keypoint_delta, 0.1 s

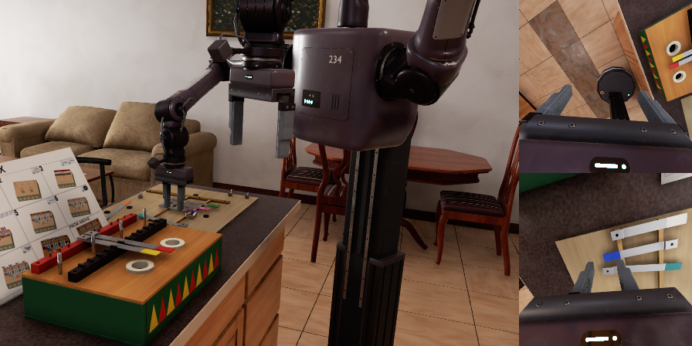R -236 446 1372, 0 100 0, -89 0 45, 38. L 5 137 765, 0 100 0, -63 0 78, 110. Base. Camera 548, 1 24 97, 100 -5 0

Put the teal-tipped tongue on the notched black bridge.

R516521537499500499500500500 L500499500500501501500501500 B500500500
